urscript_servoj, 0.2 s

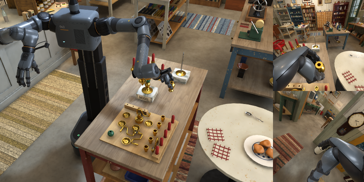R joints 78 44 -46 90 -124 92 -128, 606 -27 426, 0 0 -100, 100 0 0, 96, tips 17 -13 122, 29 106 123, 6 107 125, -18 107 121. L joints 90 95 -113 80 86 -108 -168, 385 704 341, -6 53 -85, 99 10 0, 32, tips 17 -21 124, 26 -69 125, 6 -70 125, -14 -43 56. Torso joints 793. Base. Camera 1525 756 1205, -76 -17 -63, -22 98 0
servoj([1.3698, 0.7752, -0.8006, 1.5653, -2.1561, 1.6107, -2.2310]) # right
rq_move(0) # right
set_thumb([0.017, -0.013, 0.122]) # right
set_index([0.029, 0.106, 0.123]) # right
set_middle([0.006, 0.107, 0.125]) # right
set_ring([-0.018, 0.107, 0.121]) # right
servoj([1.5752, 1.6544, -1.9715, 1.3978, 1.5093, -1.8902, -2.9279]) # left
rq_move(170) # left
set_thumb([0.017, -0.021, 0.124]) # left
set_index([0.026, -0.069, 0.125]) # left
set_middle([0.006, -0.070, 0.125]) # left
set_ring([-0.014, -0.043, 0.056]) # left
set_torso([0.793])
set_base([0.000, 0.000, 0.0000])

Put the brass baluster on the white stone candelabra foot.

servoj([1.3692, 0.7763, -0.8002, 1.5669, -2.1557, 1.6106, -2.2306]) # right
servoj([1.5757, 1.6565, -1.9716, 1.4026, 1.5074, -1.8910, -2.9245]) # left
rq_move(210) # left
set_thumb([0.019, -0.040, 0.120]) # left
set_index([0.025, -0.061, 0.123]) # left
set_middle([0.006, -0.061, 0.122]) # left
set_base([0.000, 0.000, -0.0001])
